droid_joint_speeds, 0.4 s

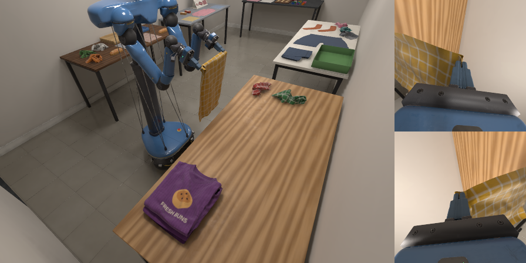R joints -12 29 138 -12 -107 -87, 583 -148 1259, 87 -1 -50, -50 0 -87, 2. L joints -14 29 137 -13 -106 -86, 585 134 1258, 87 0 -50, 50 0 87, 3. Torso joints 707. Base. Camera 1232 -1079 1798, -43 59 -68, 83 56 -4

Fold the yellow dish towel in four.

[0.00, -0.02, 0.01, 0.00, 0.03, 0.00, 1.00, 0.00, 0.00, 0.00, 0.00, 0.00, 0.00, 1.00, 0.000, 0.000, 0.000, 0.000]
